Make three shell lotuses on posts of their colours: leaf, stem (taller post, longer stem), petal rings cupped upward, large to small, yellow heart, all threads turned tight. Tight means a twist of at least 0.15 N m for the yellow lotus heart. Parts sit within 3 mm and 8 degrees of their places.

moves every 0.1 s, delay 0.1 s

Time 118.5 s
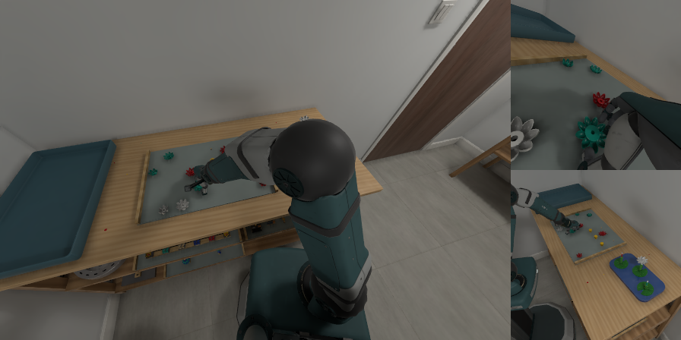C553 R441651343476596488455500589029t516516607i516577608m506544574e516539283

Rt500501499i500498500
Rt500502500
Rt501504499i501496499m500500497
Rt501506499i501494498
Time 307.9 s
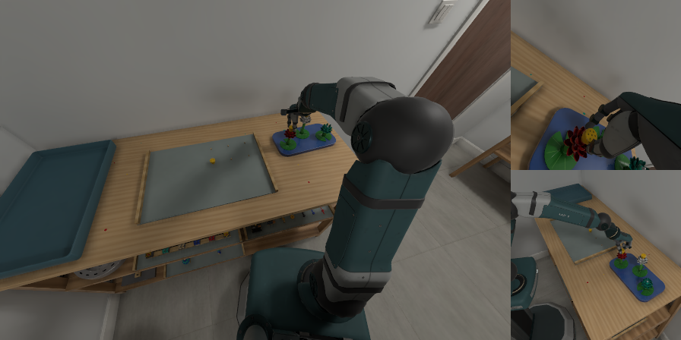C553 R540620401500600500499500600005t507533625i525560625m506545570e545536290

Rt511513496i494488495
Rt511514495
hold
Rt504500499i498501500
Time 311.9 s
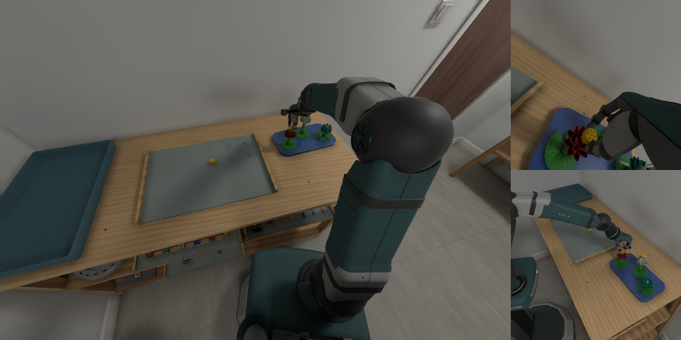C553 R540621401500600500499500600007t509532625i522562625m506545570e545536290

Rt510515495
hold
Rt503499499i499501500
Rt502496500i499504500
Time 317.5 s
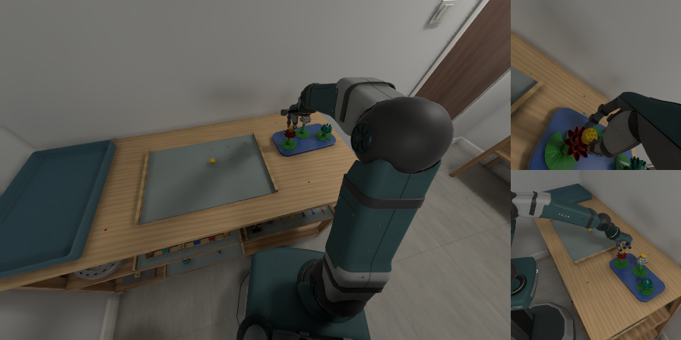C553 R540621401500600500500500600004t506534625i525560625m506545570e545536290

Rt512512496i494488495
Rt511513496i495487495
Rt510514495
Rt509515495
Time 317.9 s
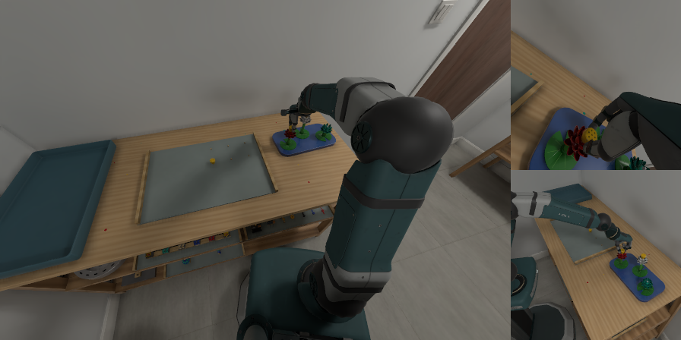C553 R540621401500600500499500600009t513530625i517562625m506545570e545536290

Rt503500500i498501500
Rt502497500i498504500
Rt502496500i499505500
R500500500t498497499i502503499
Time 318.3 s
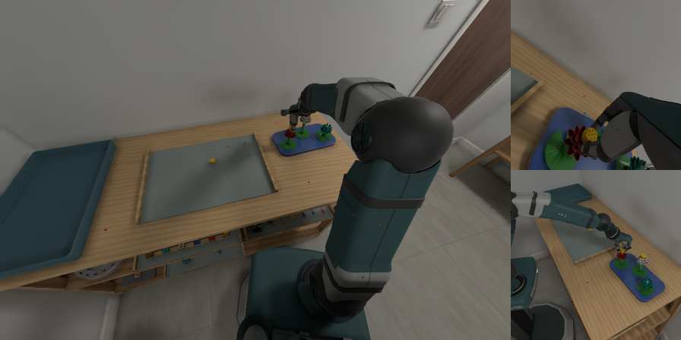C553 R540621401500600500499500600013t516527625i515566625m507545570e545536290

Rt491500500i508500500
Rt485504500i513496500
Rt486507500i513493500
Rt493508499i507493499
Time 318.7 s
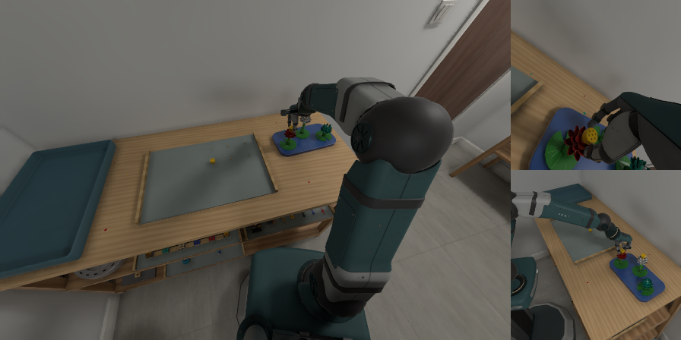C553 R540621401500600500500500600012t505528625i526565625m506545570e545536290

Rt503511499i499490498
Rt509514499i493487497
Rt511513498i493486496
Rt511508499i494490497
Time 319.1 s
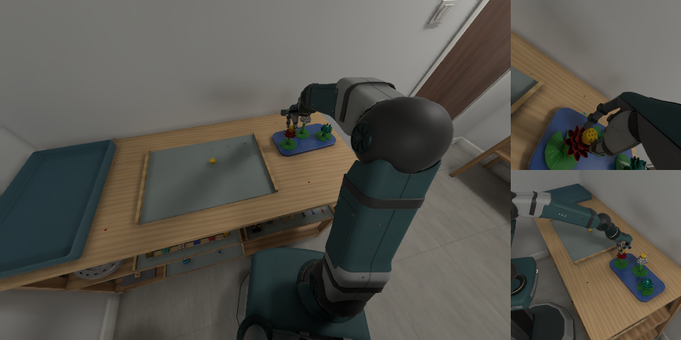C553 R540621401500600500500500600000t503537625i528558625m506545570e545536290

Rt511507499i494490496
Rt512507498i494490495
Rt512509497i494489495
Rt512511496i494489495
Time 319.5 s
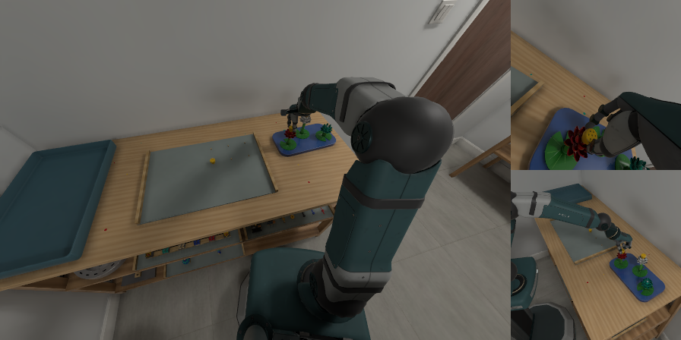C553 R540621401500600500499500600005t507533625i524560625m506545570e545536290

Rt512512496
Rt511514495i496487495
hold
hold
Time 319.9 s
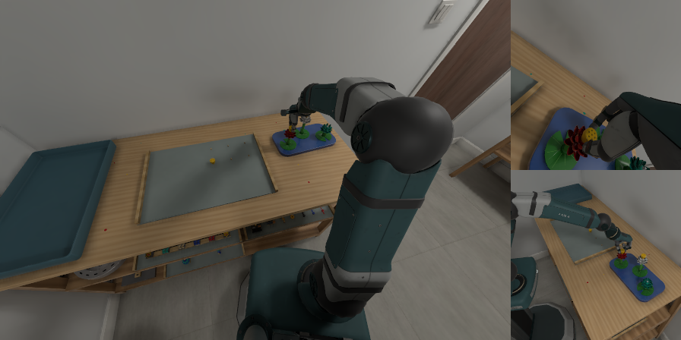C553 R540621401500600500499500600009t514530625i517562625m506545570e545536290

Rt502498500i498502500
Rt502496500i499505500
Rt500496500
Rt494498500i506502500
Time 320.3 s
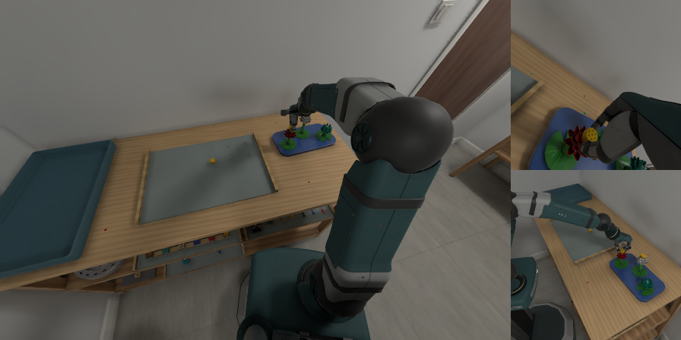C553 R540621401500600500499500600013t516527625i515566625m507545570e545536290

Rt487502500i511498500
Rt485506500i514494500
Rt490508499i510493499
Rt499510499i502491499
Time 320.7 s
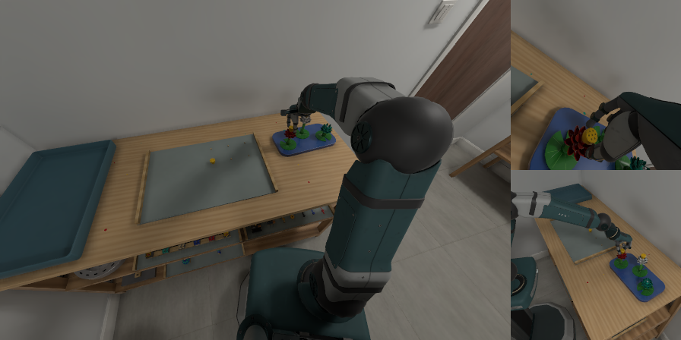C553 R540621401500600500500500600010t502529625i528563625m506545570e545536290

Rt507513499i495488497
Rt511514498i493486496
Rt512508499i494490496
Ri494490496
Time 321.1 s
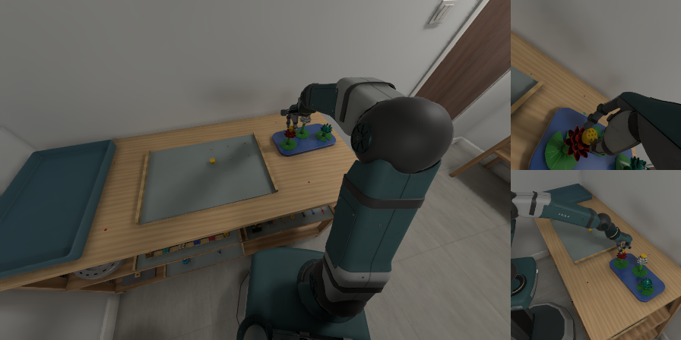C553 R540621401500600500500500600000t503536624i528558625m506545570e545536290

Rt512508498i493490496
Rt512509497
Rt512511496i494489495
Rt512512496i494488495
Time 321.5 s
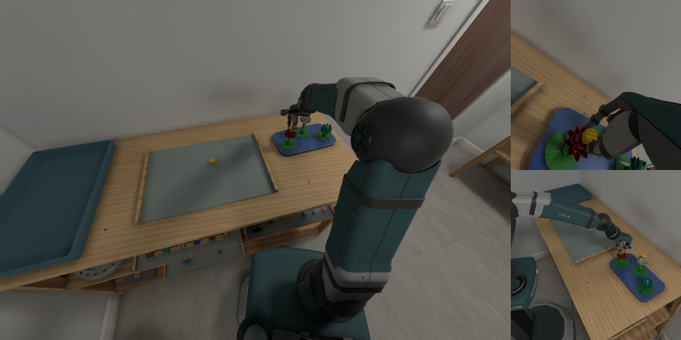C553 R540621401500600500499500600006t508532625i523561625m506545570e545536290

Rt511513496
Rt510515495i497487495
hold
Rt504499500i498501500
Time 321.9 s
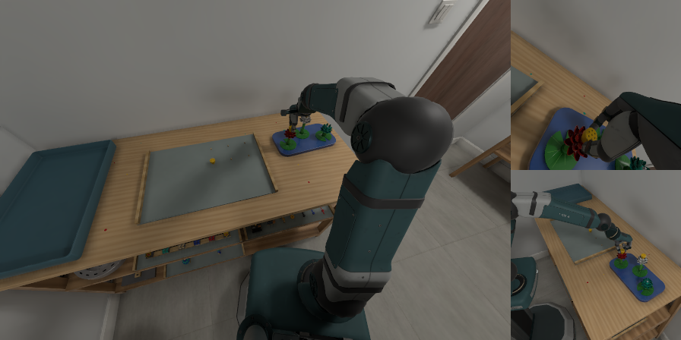C553 R540621401500600500499500600009t514530625i517562625m506545570e544536290

Rt502496500i498504500
R500500500t501496500i498505500
Rt496497500i503503500
Rt489501500i509500500
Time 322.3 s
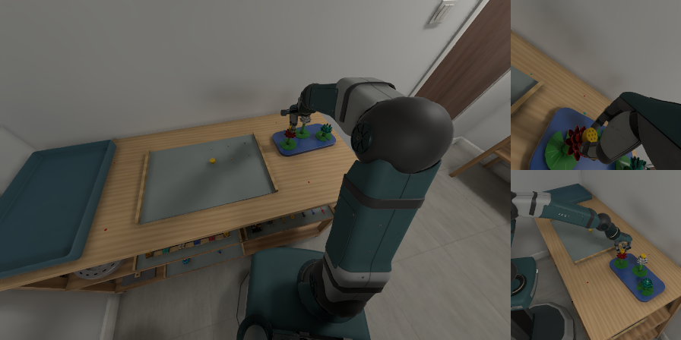C553 R540621401500600500499500600015t515526625i516567625m507545570e545536290

Rt485505500i514495500
Rt487507499i512493499
Rt495509499i505492499
Rt504511499i497489498
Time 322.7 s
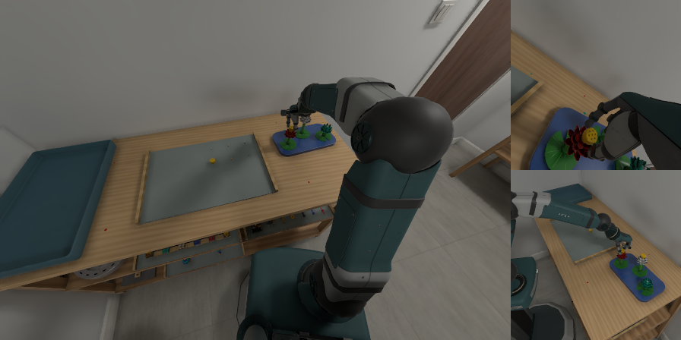C553 R540621401500600500500500600007t500531625i530562625m506545570e545536290

Rt510514498i493486496
Rt513508500i494489497
Rt512507499
Ri494490496
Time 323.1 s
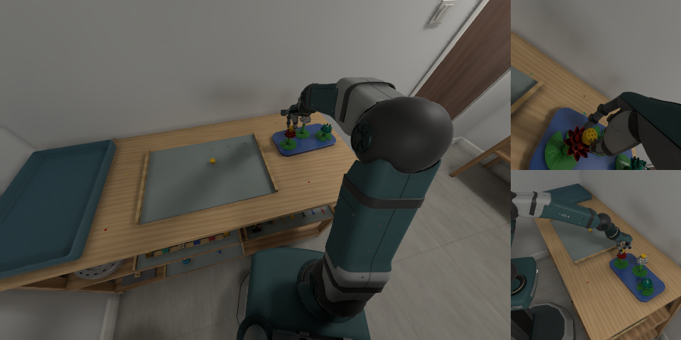C553 R540621401500600500500500600002t504535625i528559626m506545570e544536290

Rt512509497i494489495
Ri494489495
Rt512511496i494488495
Rt512513496
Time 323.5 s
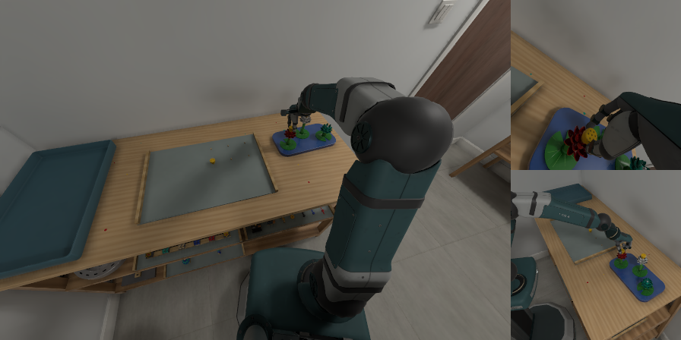C553 R540621401500600500499500600006t509532625i522562625m506545570e545536290

Ri496487495
Rt510515495
Rt505500500i497501500
Rt503497500i498503500
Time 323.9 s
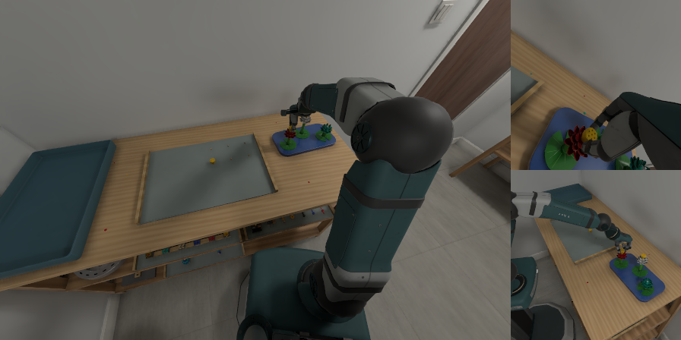C553 R540621401500600500499500600009t514530625i517563625m507545570e545536290

Rt502496500i498505500
Rt499497499i501503499
Rt492499499i507501499
Rt486503500i512497500
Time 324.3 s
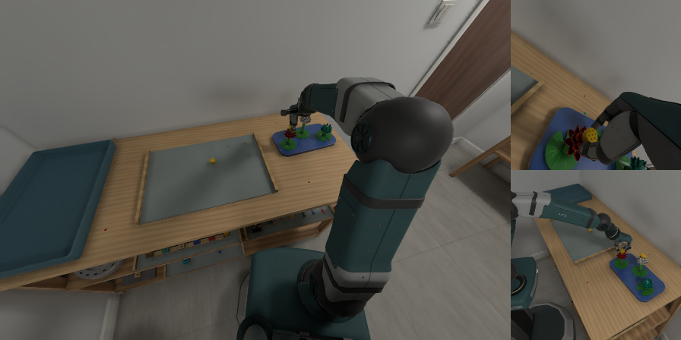C553 R540621401500600500499500600015t515526625i516567625m507545570e545536290

Rt485507500i513494500
Rt491508500i508492500
Rt501510500i501490499
Rt509513499i495487497
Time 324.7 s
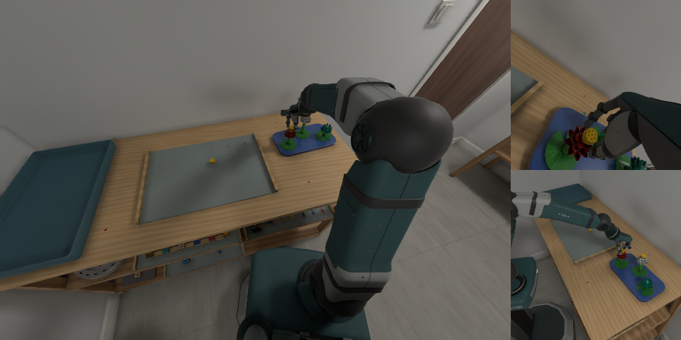C553 R540621401500600500500500600005t500533625i530560625m506545570e545536290

Rt511513498i493486496
Rt511507499i494490496
Ri493490496
Rt511507498
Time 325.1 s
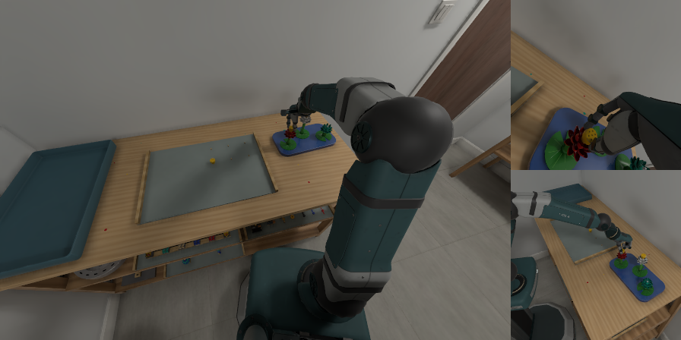C553 R540621401500600500500500600000t504537625i528558625m506545570e545536290

Rt512509497i494489495
Rt512510496i494489495
Rt512512496i494488495
Rt511513496i495487495
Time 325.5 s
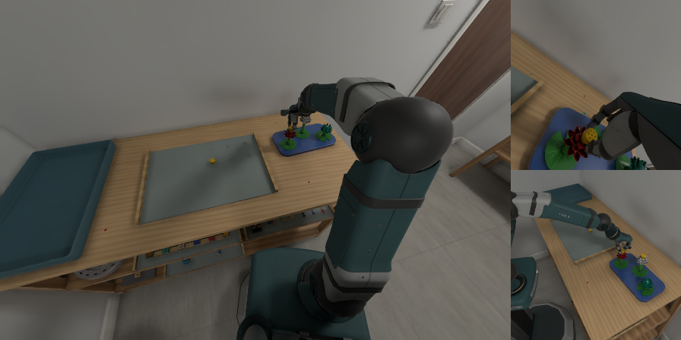C553 R540621401500600500499500600007t510531625i520562625m506545570e545536290

Rt510515495
hold
Rt503499499i499502500
Rt502496500i499505500
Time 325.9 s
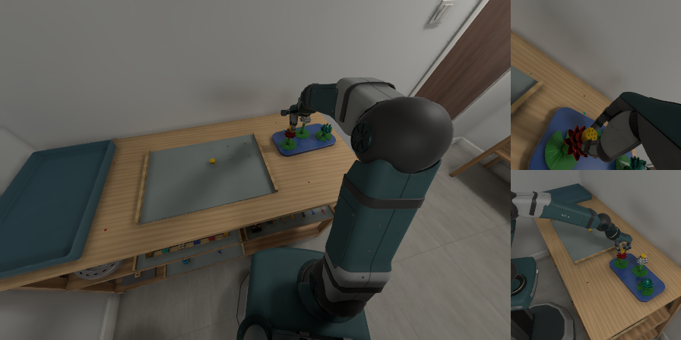C553 R540621401500600500499500600010t515529625i516563625m507545570e544536290

Rt500496500
R500500500t495498500i504502500
Rt488501500i510499500
Rt485506500i514495500
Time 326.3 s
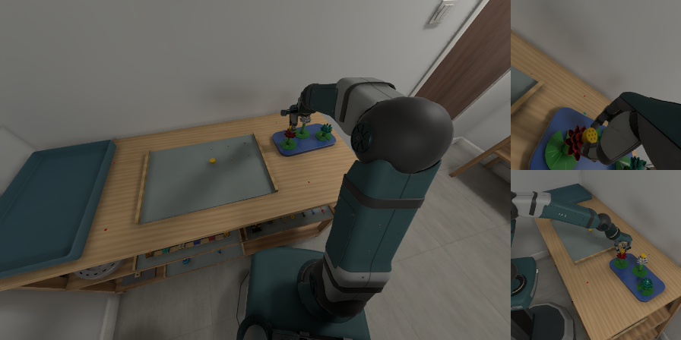C553 R540621401500600500499500600015t513526625i518567625m507545570e545536290

Rt489508500i511493500
Rt497509500i504491499
Rt506512499i496488497
Rt511514498i493486496
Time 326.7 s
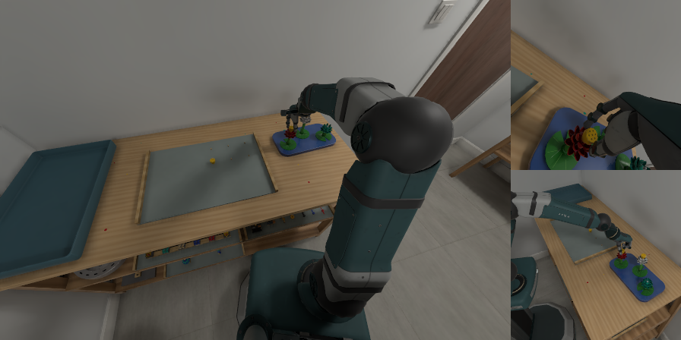C553 R540621401500600500500500600001t502536625i529558625m506545570e545536290

Rt512508499i494489497
Ri494490496
Rt512508498i494490495
Rt512509497i494490495
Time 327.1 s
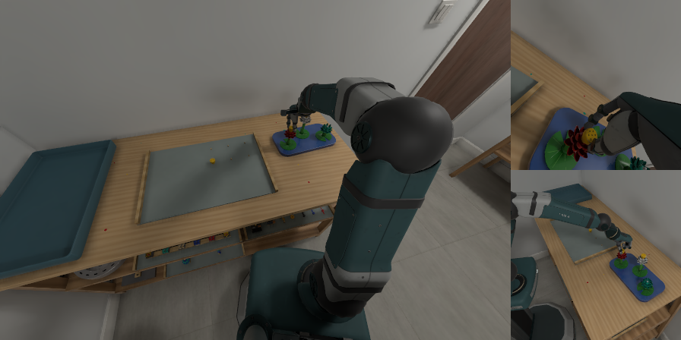C553 R540621401500600500500500600002t505535625i527559626m506545570e545536290

Ri494489495
Rt512511496i493488495
Rt512513495
Ri496487495
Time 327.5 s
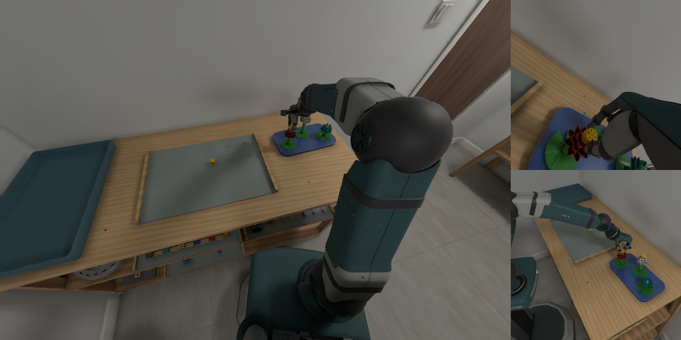C553 R540621401500600500499500600008t510531625i520562625m506545570e545536290

Rt509516495
Rt503500500i498501500
Rt502497500i499504500
Rt501496500i499505500
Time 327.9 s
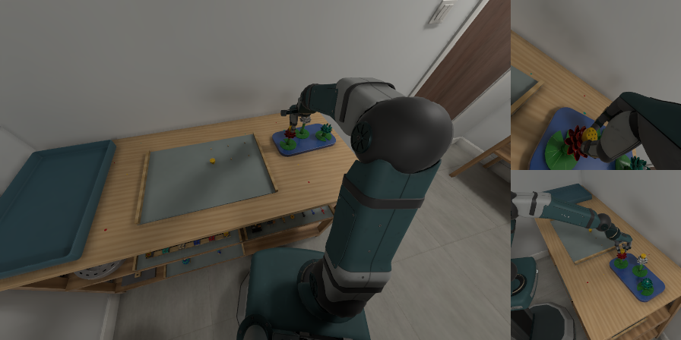C553 R540621401500600500499500600011t516528625i515565625m507545570e545536290

Rt498497500i502503500
Rt491500500i508500500
Rt486504500i513496500
Rt486507500i513493500
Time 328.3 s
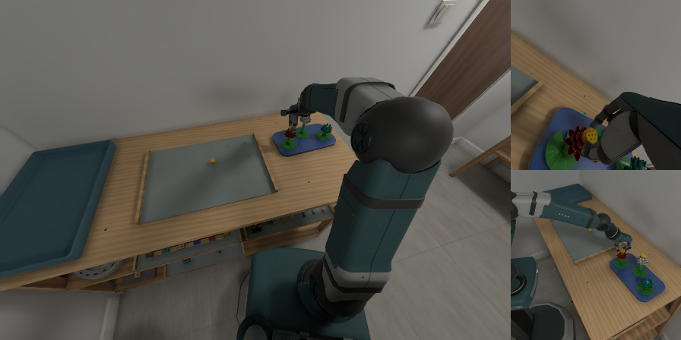C553 R540621401500600500499500600015t510526625i521567625m507545570e545536290

Rt493508499i507492499
Rt503511499i499490498
Rt509514498i493487496
Rt510513498i492487496
